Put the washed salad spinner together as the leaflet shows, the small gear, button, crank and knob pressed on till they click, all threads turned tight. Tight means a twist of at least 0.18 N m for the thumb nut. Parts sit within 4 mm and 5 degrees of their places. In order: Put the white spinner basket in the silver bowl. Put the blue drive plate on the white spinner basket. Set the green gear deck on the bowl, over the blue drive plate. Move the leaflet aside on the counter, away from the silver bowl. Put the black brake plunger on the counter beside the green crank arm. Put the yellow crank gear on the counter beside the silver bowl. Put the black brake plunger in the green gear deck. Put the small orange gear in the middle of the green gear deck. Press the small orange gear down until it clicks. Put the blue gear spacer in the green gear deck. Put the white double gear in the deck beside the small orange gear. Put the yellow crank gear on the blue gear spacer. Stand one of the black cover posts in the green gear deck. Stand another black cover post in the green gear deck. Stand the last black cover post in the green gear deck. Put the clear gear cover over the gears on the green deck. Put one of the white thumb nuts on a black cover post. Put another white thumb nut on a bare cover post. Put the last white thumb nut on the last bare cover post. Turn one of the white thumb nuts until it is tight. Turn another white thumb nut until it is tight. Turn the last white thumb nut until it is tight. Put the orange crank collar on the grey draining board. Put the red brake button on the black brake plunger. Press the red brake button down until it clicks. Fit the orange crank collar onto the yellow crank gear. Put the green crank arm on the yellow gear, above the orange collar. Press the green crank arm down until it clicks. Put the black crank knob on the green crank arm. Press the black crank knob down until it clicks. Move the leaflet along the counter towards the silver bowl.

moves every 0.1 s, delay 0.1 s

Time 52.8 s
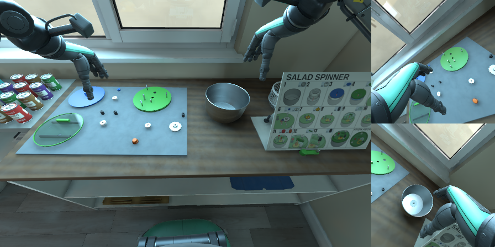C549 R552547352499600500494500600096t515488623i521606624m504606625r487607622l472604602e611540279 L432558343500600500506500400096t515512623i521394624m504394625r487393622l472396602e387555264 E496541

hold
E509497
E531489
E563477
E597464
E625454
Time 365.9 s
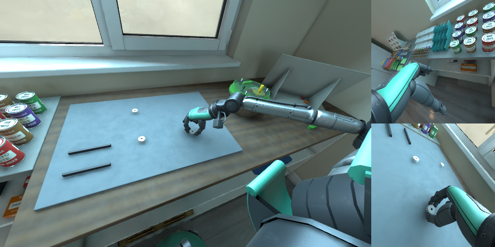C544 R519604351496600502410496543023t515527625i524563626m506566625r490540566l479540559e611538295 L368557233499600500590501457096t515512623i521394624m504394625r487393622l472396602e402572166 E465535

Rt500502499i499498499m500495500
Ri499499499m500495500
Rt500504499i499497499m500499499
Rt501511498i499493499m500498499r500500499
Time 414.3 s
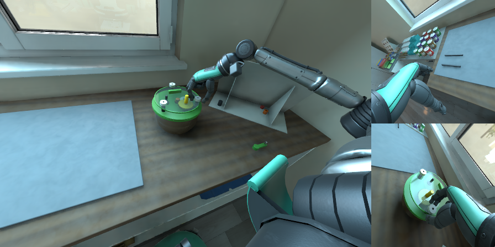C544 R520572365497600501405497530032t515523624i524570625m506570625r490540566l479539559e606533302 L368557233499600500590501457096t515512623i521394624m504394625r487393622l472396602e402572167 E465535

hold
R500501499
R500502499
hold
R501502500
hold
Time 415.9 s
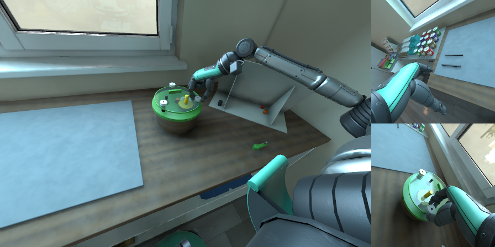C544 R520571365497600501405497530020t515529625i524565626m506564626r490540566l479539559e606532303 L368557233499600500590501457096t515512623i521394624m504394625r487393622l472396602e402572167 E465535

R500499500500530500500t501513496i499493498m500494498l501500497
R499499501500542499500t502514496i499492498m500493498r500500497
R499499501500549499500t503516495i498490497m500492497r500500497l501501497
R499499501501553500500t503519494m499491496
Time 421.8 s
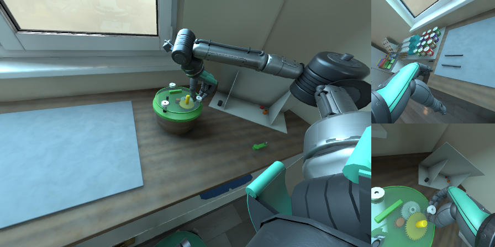C544 R520571366502600502578497562021t515529624i524563625m507566625r489543556l478542551e580524323 L368557233499600500590501457096t515512623i521394624m504394625r487393622l472396602e402572167 E465535

Rt500495500m500503500r500498506l501498505
Rl500499504
R499500500t500499500r501498504l501498504
Rr500500505l500499504
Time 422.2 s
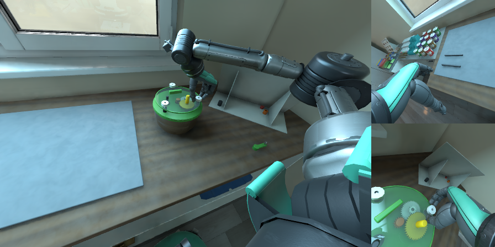C544 R520571366502600502578497562031t515524624i524569625m507570625r490541560l478540554e580524323 L368557233499600500590501457096t515512623i521394624m504394625r487393622l472396602e402572167 E465535

Rl501499504
Rl500501503
Rr500500502l501500502
hold
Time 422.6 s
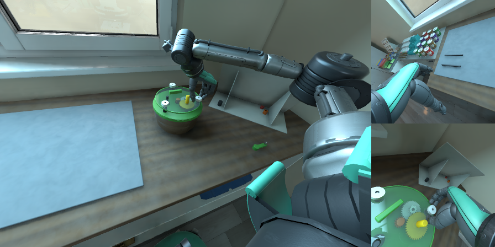C544 R519571366502600502578497562031t515524624i524569625m507570625r490541565l478539559e580524323 L368557233499600500590501457096t515512623i521394624m504394625r487393622l472396602e402572167 E465535

R500499500500489500500
R500498500500474500500
R500498499500461501500
R500499499500452501500
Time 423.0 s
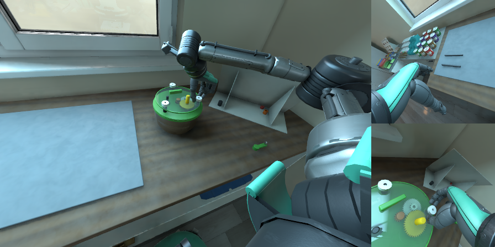C544 R519571366502600502561497579031t515524624i524569625m507570625r490540566l479539560e584525321 L368557233500600500590501457096t515512623i521394624m504394625r487393622l472396602e402572167 E465535

R500500499500447501500
R501500498500445500500
R501500498500445501500
R501500498500445501500t500501500m500499500
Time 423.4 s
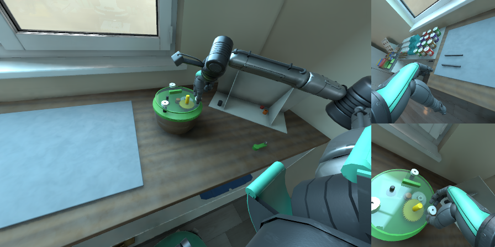C544 R519571366501600502491498600031t515524624i524570625m507570625r490540566l479539560e599530309 L368557233500600500590501457096t515512623i521394624m504394625r487393622l472396602e402572167 E465535

R501500499500446501500t500505500i500495501m500495500
R501499500500448502500i500491501
R501500501500452502500t500504500i500496500m500495500
R501501501500457502500t500504500i500495500m500495500
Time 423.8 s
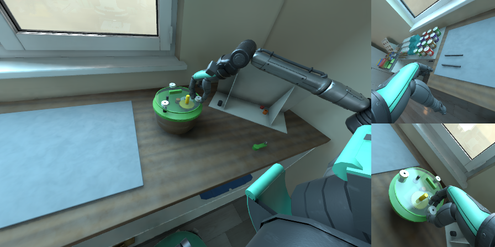C544 R519571365499600502425498566022t515528624i524564626m507566625r490540566l479539560e607532300 L368557233499600500590501457096t515512623i521394624m504394625r487393622l472396602e402572167 E465535

R500501500500470501500t500501499i500498499m500499499
R500500500499485501500t500509497i499494498m499496498r500500498l500501498
Rt500516495i499492497m499494497r500500497l500500497
Rt500519494i499491497m499492497l501500497
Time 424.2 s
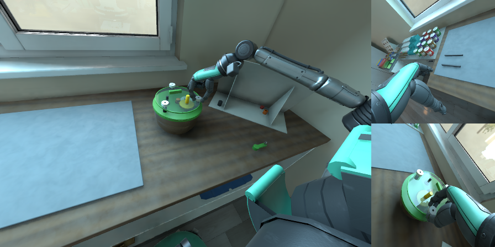C544 R519571365498600501407497536018t516529624i523560625m506564625r490540565l479539559e606532302 L368557233499600500590501457096t515512623i521394624m504394625r487393622l472396602e402572167 E465535

Rt500517495r500500497l501500497
Rm500490496r500500497
R499500500500504500500t500517495l500500498
R499500500500517500500r500500497l500500498
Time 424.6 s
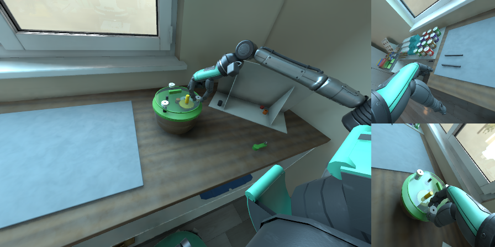C544 R519571365497600501407497536015t516531624i524557624m505564625r490540562l479539555e606532302 L368557233499600500590501457096t515512623i521394624m504394625r487393622l472396602e402572167 E465535

R500500500500531500500
R500500500500542499500m500489496r500501497l500501498
R500500501500547499500
R499500501501551500500
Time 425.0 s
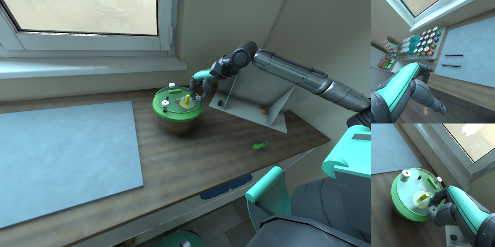C544 R519571365498600501433498574014t515532624i524557624m506565625r490541559l479540553e608532300 L368557233499600500590501457096t515512623i521394624m504394625r487393622l472396602e402572167 E465535

R500500501501554500500r500501498l500501498
R500500501501555500500
R500499501500555500500
R501499501500555499500e460491536
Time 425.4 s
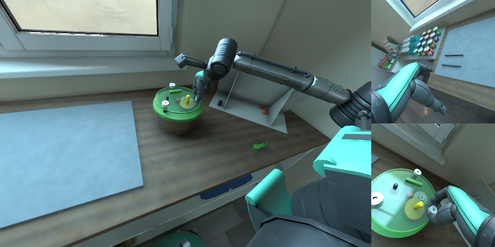C544 R519571366499600503502497600014t515532624i524557624m506565625r490542557l478541551e602531307 L368557233499600500590501457096t515512623i521394624m504394625r487393622l472396602e402572167 E465535

R501499501500554499500t501513496i498495499m500490496r500501499l500501500
R502499500500549499500t500505499i499498500m500496499r500501500
R501499499500541499500t499500500i500501500m500501500r500500501l500499500e465492520
R502499499500525499500t500499500m500502500r500499500l500499500
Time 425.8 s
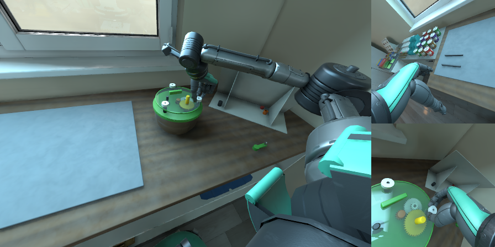C544 R519572366501600502568498573016t515531624i524558625m506565625r490542556l478542551e585529320 L368557233499600500590501457096t515512623i521394624m504394625r487393622l472396602e402572167 E465535

R502499499500510499500t500499500i500502500m500502500r500499500
Rt500498500i500502500m500502500
Rt500496500i500507500m500504500r500500501l501500501
Rt499495500i500510500m500503500r500500503
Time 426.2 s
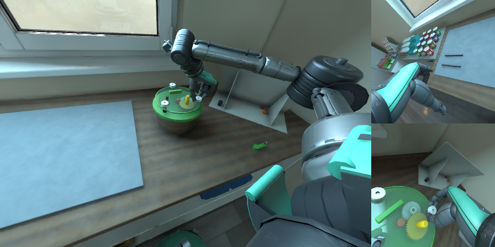C544 R519571366502600502579497562021t515528624i524560625m506568626r490541557l478541551e580527323 L368557233499600500590501457096t515512623i521394624m504394625r487393622l472396602e402572167 E465535

R500500500t499494500i500510501r500499504l501499505
R499500500500499500500t500497500i500505501r500499507l500499504
R500499500500488501500t500499500l501498504
R500498499500472501500l500499504
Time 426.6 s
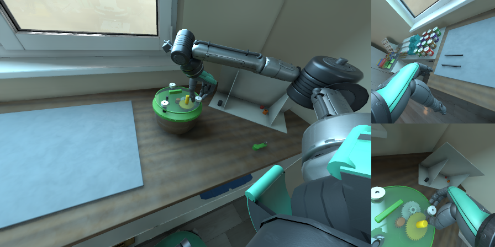C544 R519571366502600502577497563032t515523624i524570625m506570626r491540562l478540555e580527323 L368557233499600500590501457096t515512623i521394624m504394625r487393622l472396602e402572167 E465535

R501498499500459500500t500501500r500500502l500500504
R501499499500451500500r500500502
R500500499500446501500
R500500498500445501500
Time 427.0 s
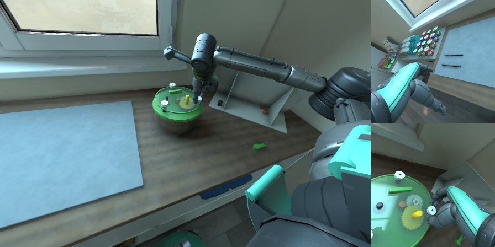C544 R519571366501600502528497596031t515524624i524570625m506570626r491540566l478539559e592529316 L368557233500600500590501457096t515512623i521394624m504394625r487393622l472396602e402572167 E465535

R500499498500445501500
R500499499500445501500t500501500i500498500m500498500
R501499499500446501500t500504500i500495500m500494500
R501499500500447502500i500495500
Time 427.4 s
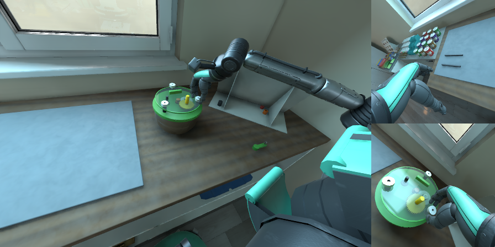C544 R519571365500600502452498588030t515524624i524569625m506569626r490540566l478539560e605532303 L368557233500600500590501457096t515512623i521394624m504394625r487393622l472396602e402572167 E465535

R501500500500452502500t500504500i500494500m500494500
R501500501500457502500t500504500i500494500m500495500
R500500501500471502500t500505499i499498499m500497499r500500499
R500500500500487501500t501511497i499496498m500494497r500500497l501500498
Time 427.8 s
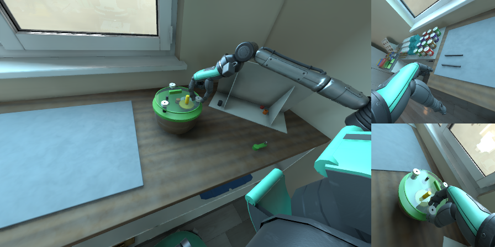C544 R519571365498600501409497541020t515528624i524562626m506563626r490540566l478539560e607532301 L368557233499600500590501457096t515512623i521394624m504394625r487393622l472396602e402572167 E465535

Rt501519494i498494497m500492496
Rr500500497l501500497
Rt500518495i499493498m499490496r500500497l501500497
R499499500500511500500t500513496i500495499m499491497
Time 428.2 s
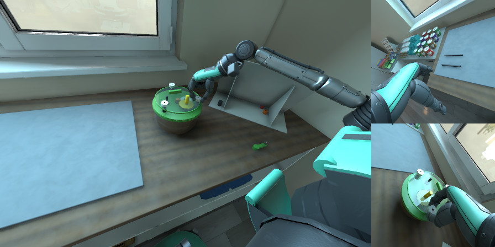C544 R520571365497600501407497536017t516530624i523561624m507563625r491540563l479539557e606532302 L368557233499600500590501457096t515512623i521394624m504394625r487393622l472396602e402572167 E465535

R499500500500526500500t499511497i500496499m499492497r499500497l500500498
R499500500500539500500m500492497r499500497l500500498
R500500501500546500500t500513496m500491496l500500498
R500500501500550499500t501516495i499495498m500490496r500501497l500501498
